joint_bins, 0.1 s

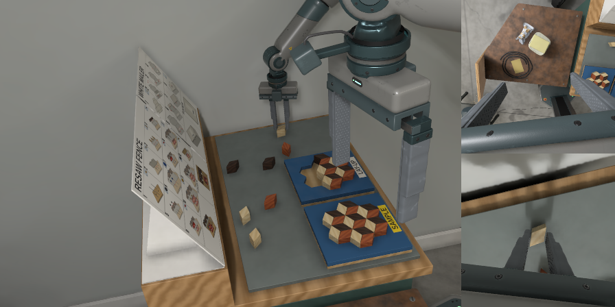R joints 46 91 -91 85 -84 46 -63, 323 -739 51, 0 0 -100, -81 58 0, 31. L joints 121 31 -102 82 -65 98 -130, 646 197 550, 0 0 -100, 0 -100 0, 128. Torso joints 925. Base. Camera 965 610 955, -26 -79 -56, -91 39 -13

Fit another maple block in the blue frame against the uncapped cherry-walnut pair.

128 128 128 128 128 128 128 28 128 128 128 128 128 128 128 255 128 128 128 128
